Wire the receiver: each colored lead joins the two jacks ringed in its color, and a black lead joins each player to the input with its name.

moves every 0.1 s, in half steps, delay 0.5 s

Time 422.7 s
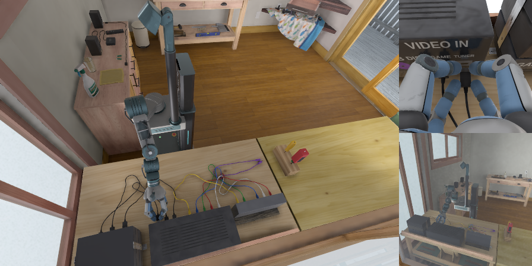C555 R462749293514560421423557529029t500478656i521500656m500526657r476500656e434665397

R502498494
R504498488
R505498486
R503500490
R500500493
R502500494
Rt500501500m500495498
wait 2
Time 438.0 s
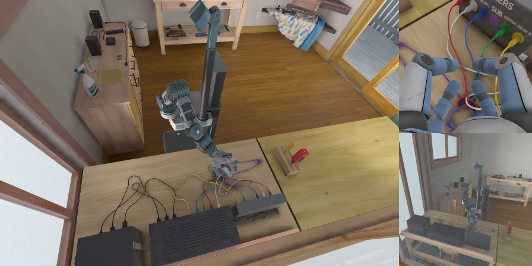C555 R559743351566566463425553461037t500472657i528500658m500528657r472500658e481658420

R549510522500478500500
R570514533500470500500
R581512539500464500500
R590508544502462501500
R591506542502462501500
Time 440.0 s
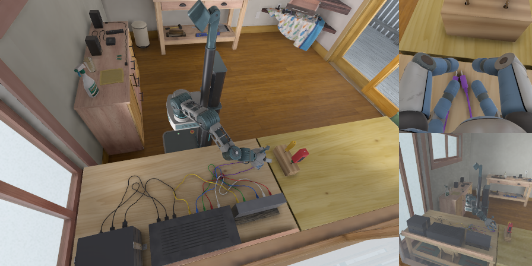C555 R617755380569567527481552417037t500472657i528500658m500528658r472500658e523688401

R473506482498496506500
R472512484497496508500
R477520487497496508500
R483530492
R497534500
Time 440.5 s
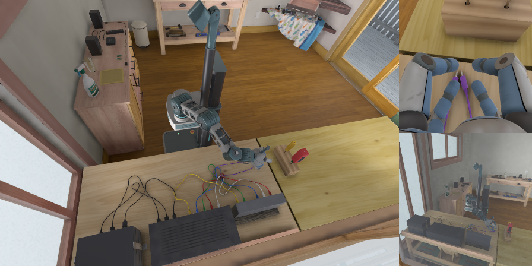C555 R616755379569568527481552417037t500472657i528500658m500528658r472500658e523688400

R510532507
R521522516
R528512519
R527506518
R522504514t500506500i494500500m500494500r506500500
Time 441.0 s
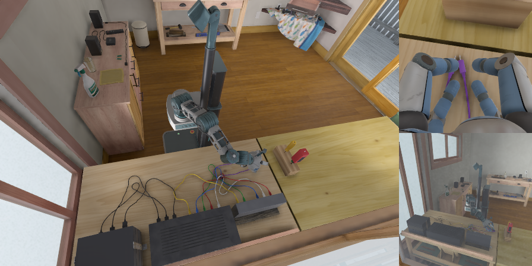C555 R610759376564572527481549415037t500472657i528500658m500528658r472500658e521690398

R513504510t500503500i498500500m500499500r502500500
R505506504t500504499i493500498m500494498r506500498
R500506500t500504498i492500497m500493497r507500497
hold
R500504500m500496499
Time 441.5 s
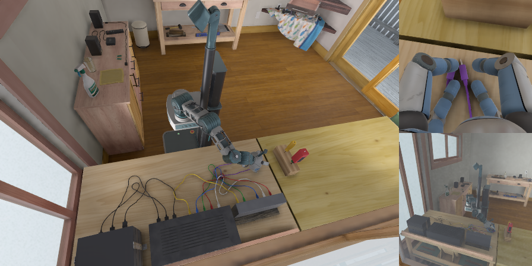C555 R615764379564572527481549415036t500472657i528500658m500527657r473500657e525692399

hold
R500502500
hold
hold
hold
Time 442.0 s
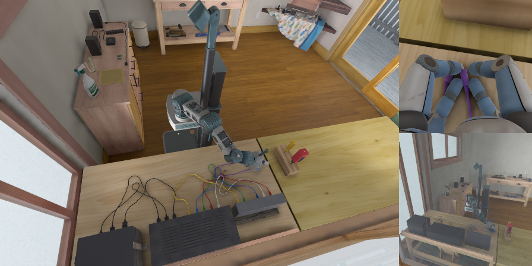C555 R617766380564572527481549415022t500478656i519500655m500520655r481500655e526693400

R500480500
R500456500
R500442500
R499450502
R499470502
hold
R502498501
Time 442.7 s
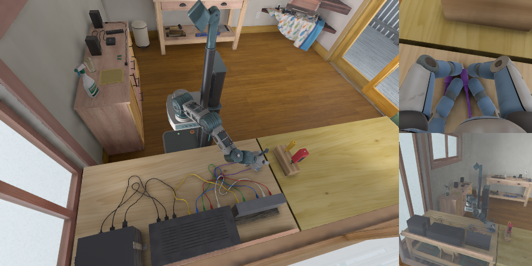C555 R617763380564572527481549415021t500479655i517500655m500520656r481500655e526693400

hold
hold
hold
hold
hold
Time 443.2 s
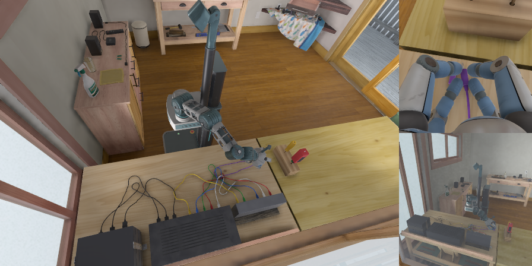C555 R617755380564572527481549415021t500479655i517500655m500520656r481500655e525687401

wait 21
R497494500
R493470502501504498500e482484507
R488442503502510494500
R480416503503516490500
R478398503503518490500
R476390505504520488500
R478390506504520488500
R476392505504520488500
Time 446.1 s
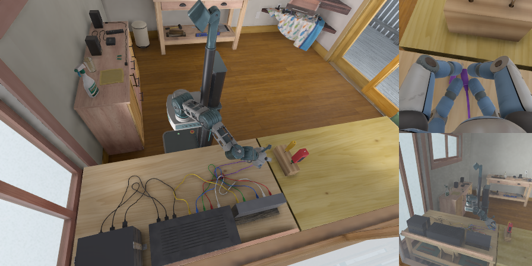C555 R616751380565571526480550416021t500479655i517500655m500520656r481500655e522684402

R478392506501518488500
R478392506501518488500
R478390506501518488500
R475392503501520488500
R469396504501522488500
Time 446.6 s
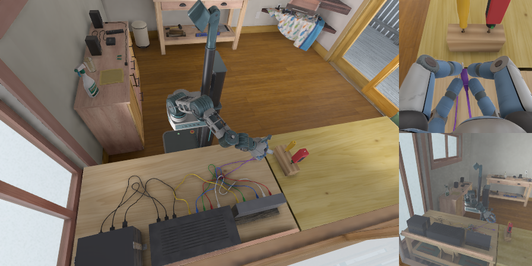C555 R611727381575564517472554421021t500479655i517500655m500520656r481500655e511669410

R452408496500528490500
R434424490499532492500
R413458482499534494500
R401490475500536500500
R397512470500536503500
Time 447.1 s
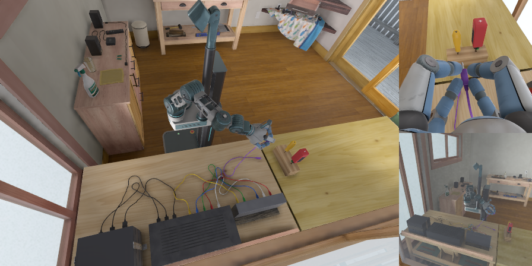C555 R606699382583555504464559427021t500479655i517500655m500520656r481500655e499656421

R399522471501534506500
R400528469501534506500
R399528468504534505500
R399528468504534505500
R400526469502534504500
